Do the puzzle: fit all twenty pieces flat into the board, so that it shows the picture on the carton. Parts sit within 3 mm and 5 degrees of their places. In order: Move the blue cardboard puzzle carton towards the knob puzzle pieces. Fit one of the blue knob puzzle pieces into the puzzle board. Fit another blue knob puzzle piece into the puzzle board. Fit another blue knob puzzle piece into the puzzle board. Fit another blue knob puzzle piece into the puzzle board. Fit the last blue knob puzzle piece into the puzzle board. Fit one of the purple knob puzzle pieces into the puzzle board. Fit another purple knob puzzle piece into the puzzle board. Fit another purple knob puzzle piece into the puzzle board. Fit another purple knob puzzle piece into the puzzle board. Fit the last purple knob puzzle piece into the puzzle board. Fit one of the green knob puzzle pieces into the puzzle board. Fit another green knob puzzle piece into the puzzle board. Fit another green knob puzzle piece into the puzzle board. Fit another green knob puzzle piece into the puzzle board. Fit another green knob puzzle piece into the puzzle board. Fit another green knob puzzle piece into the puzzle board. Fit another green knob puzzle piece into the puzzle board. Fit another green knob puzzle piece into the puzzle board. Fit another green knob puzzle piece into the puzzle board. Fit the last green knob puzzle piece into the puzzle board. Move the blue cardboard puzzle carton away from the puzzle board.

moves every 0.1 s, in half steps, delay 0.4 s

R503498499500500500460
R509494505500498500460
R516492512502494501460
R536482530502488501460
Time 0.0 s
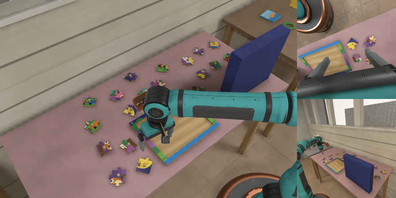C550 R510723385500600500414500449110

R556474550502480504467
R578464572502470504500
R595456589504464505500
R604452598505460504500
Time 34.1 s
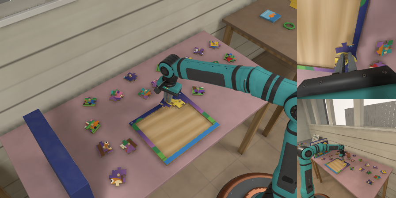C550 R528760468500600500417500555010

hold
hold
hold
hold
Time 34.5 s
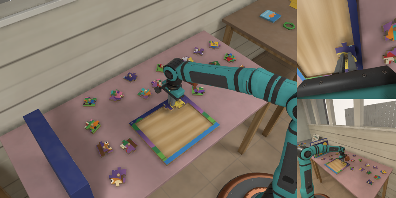C550 R532766468500600500436500577010

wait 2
R501500498
R501504498
R501510498
R501512498
R500512500
R501512498
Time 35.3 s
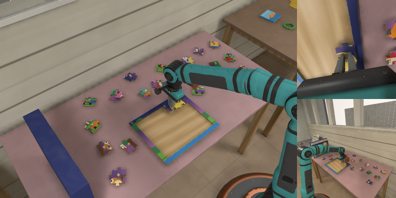C550 R532769468500600500438500578010

R503510500
hold
R503500500
R503498500
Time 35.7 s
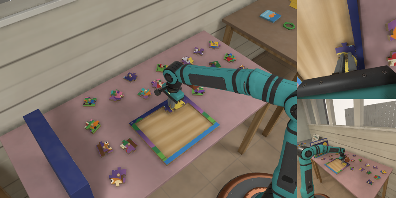C550 R532771468500600500438500578010

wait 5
R501498498500500500516
hold
hold
hold
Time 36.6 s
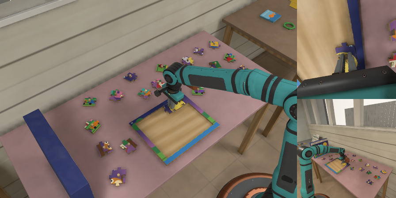C550 R532772468500600500438500578010

R502490501
R502476501500498500500
R495460506500488500500
R484448513500474500500
R471448523500454500500
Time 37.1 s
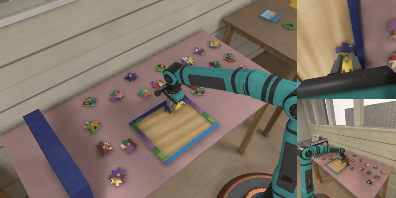C550 R532772468500600500438500578026

R459458534500436500500
R450472541500424500500
R446484544500416500500
R444490545500414500500
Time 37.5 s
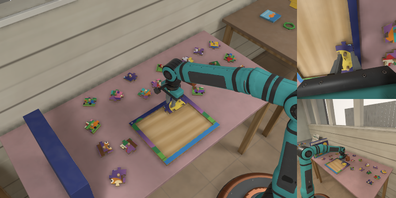C550 R531766470500600500431500573026

R445494546501414502500
R444496546501414502500
R444496546500414502500
R443498546500412502500
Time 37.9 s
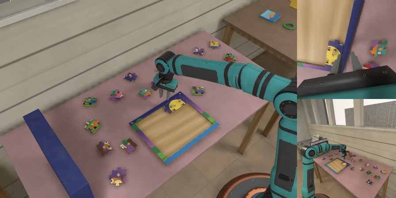C550 R522762476501600500407501537026

R443498547500412502500
R445498547500412502500
R446498546500414500500
R446496545502414501500
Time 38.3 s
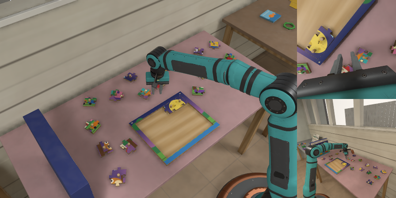C550 R513761484500600500401500489026

R443496547502414501500
R444498547500414503500
R445498547499412501500
R445498546500412500500
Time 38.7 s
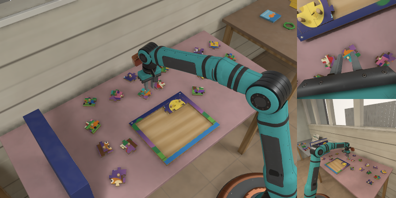C550 R503761492501600500419500442026

R445498545500412500500
R443498547500414500500
R442500548501414502500
R440504550500414502500
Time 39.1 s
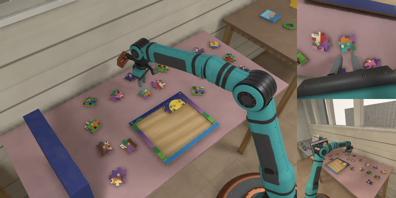C550 R494761499500600500456500410026

R439508553500414502500
R440514552500418500500
R445522550500426500500
R452522542500440500500
